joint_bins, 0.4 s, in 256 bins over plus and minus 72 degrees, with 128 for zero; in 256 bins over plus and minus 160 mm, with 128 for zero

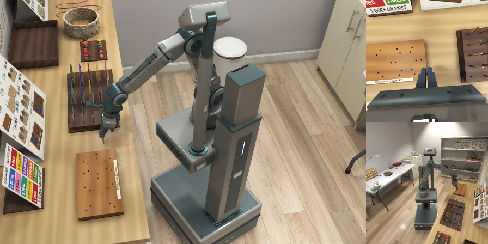R joints -102 16 -17 108 -4 38 23, 107 516 123, 14 30 -94, 92 -40 1, 4. Torso joints 389. Base. Camera -1066 977 1458, 56 -42 -71, -56 -82 4

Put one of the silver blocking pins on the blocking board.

117 147 133 99 126 141 146 1 128 128 128 128
